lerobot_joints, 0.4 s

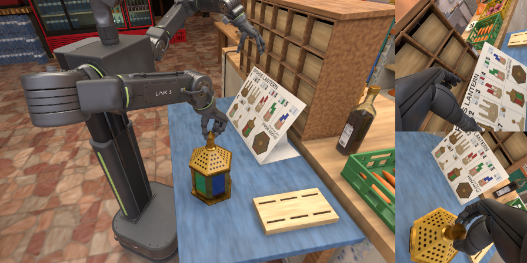R joints 118 43 -117 113 105 -52 4, 461 -103 257, -11 -19 -97, 48 85 -22, 24, tips 5 21 104, 20 56 104, 5 59 104, -8 34 52, -18 34 47. L joints -9 115 23 115 96 -60 38, 477 338 387, 0 0 -100, -100 0 0, 81, tips 13 10 103, 18 -89 104, 3 -90 105, -11 -90 102, -24 -88 86. Torso joints 773. Base. Camera 668 -612 683, -35 72 -60, 92 40 -6
{"right_j1.pos": 117.8, "right_j2.pos": 42.8, "right_j3.pos": -117.0, "right_j4.pos": 112.9, "right_j5.pos": 104.6, "right_j6.pos": -51.8, "right_j7.pos": 3.6, "right_grip.pos": 30, "right_thumb_x.pos": 5.5, "right_thumb_y.pos": 20.6, "right_thumb_z.pos": 103.5, "right_index_x.pos": 20.2, "right_index_y.pos": 56.1, "right_index_z.pos": 104.2, "right_middle_x.pos": 5.1, "right_middle_y.pos": 58.9, "right_middle_z.pos": 104.3, "right_ring_x.pos": -8.4, "right_ring_y.pos": 34.1, "right_ring_z.pos": 52.1, "right_little_x.pos": -17.5, "right_little_y.pos": 33.9, "right_little_z.pos": 46.9, "left_j1.pos": -9.2, "left_j2.pos": 114.8, "left_j3.pos": 23.5, "left_j4.pos": 115.1, "left_j5.pos": 95.9, "left_j6.pos": -60.3, "left_j7.pos": 38.2, "left_grip.pos": 100, "left_thumb_x.pos": 12.6, "left_thumb_y.pos": 10.3, "left_thumb_z.pos": 103.3, "left_index_x.pos": 17.7, "left_index_y.pos": -89.0, "left_index_z.pos": 104.3, "left_middle_x.pos": 3.3, "left_middle_y.pos": -89.5, "left_middle_z.pos": 105.2, "left_ring_x.pos": -10.6, "left_ring_y.pos": -90.1, "left_ring_z.pos": 102.1, "left_little_x.pos": -23.7, "left_little_y.pos": -87.9, "left_little_z.pos": 85.7, "t1.pos": 772.9, "forward.pos": 0.0, "left.pos": 0.0, "turn_left.pos": 0.0}

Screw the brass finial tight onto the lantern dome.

{"right_j1.pos": 116.9, "right_j2.pos": 42.7, "right_j3.pos": -116.3, "right_j4.pos": 111.8, "right_j5.pos": 107.1, "right_j6.pos": -52.4, "right_j7.pos": -2.5, "right_grip.pos": 12, "right_thumb_x.pos": 19.1, "right_thumb_y.pos": 49.5, "right_thumb_z.pos": 92.6, "right_index_x.pos": 18.2, "right_index_y.pos": 45.1, "right_index_z.pos": 101.2, "right_middle_x.pos": 4.7, "right_middle_y.pos": 44.7, "right_middle_z.pos": 99.4, "right_ring_x.pos": -8.4, "right_ring_y.pos": 34.0, "right_ring_z.pos": 49.5, "right_little_x.pos": -17.8, "right_little_y.pos": 33.7, "right_little_z.pos": 43.7, "left_j1.pos": -9.1, "left_j2.pos": 114.6, "left_j3.pos": 23.4, "left_j4.pos": 115.1, "left_j5.pos": 95.8, "left_j6.pos": -60.3, "left_j7.pos": 38.1, "left_grip.pos": 100, "left_thumb_x.pos": 12.6, "left_thumb_y.pos": 10.3, "left_thumb_z.pos": 103.3, "left_index_x.pos": 17.7, "left_index_y.pos": -89.0, "left_index_z.pos": 104.3, "left_middle_x.pos": 3.3, "left_middle_y.pos": -89.5, "left_middle_z.pos": 105.2, "left_ring_x.pos": -10.6, "left_ring_y.pos": -90.1, "left_ring_z.pos": 102.1, "left_little_x.pos": -23.7, "left_little_y.pos": -87.9, "left_little_z.pos": 85.7, "t1.pos": 773.1, "forward.pos": 0.1, "left.pos": 0.0, "turn_left.pos": 0.0}
